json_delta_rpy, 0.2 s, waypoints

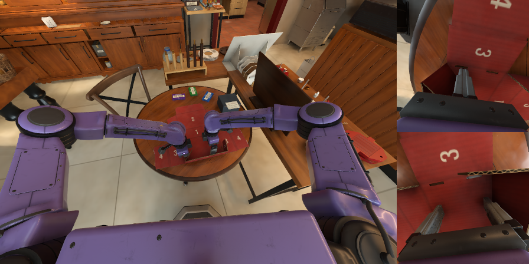R 482 -95 15, 0 0 -100, -98 -19 0, 93. L 429 39 25, 2 -13 -99, 98 19 0, 0. Base. Head -4 55. Camera 119 -5 661, 57 -4 -82, -7 -100 0

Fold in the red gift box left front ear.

{"right": {"position": {"x": -0.3, "y": -0.2, "z": -9.9}, "rotation": {"roll": 0.0, "pitch": 0.1, "yaw": 0.0}, "grip": 1.00}, "left": {"position": {"x": -8.3, "y": -33.5, "z": -1.1}, "rotation": {"roll": -0.2, "pitch": 0.0, "yaw": 0.1}}, "head": {"pan": -0.1, "tilt": -0.1}}
